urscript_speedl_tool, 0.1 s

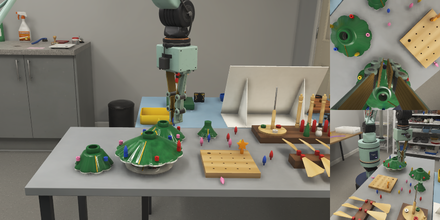R 42 366 1093, 1 100 1, 61 0 -79, 11. Base. Camera 513, 0 30 95, 100 -1 0

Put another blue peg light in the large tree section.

speedl(in_tool([-0.030, -0.012, -0.005, 0.00, 0.00, 0.00]), a=5)
rq_move(255)
set_base([0.000, 0.000, 0.00])
